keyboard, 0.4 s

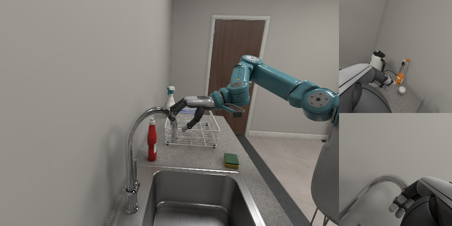R 40 226 566, -53 85 0, -85 -53 -1, 31, tips 15 24 124, 21 70 126, 4 70 125. L 404 59 138, -78 50 36, 37 -10 93, 96, tips 15 12 123, 21 -106 124, 4 -106 125. Camera 696, 1 31 95, 100 -3 0

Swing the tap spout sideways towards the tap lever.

R> a22 w31 e2
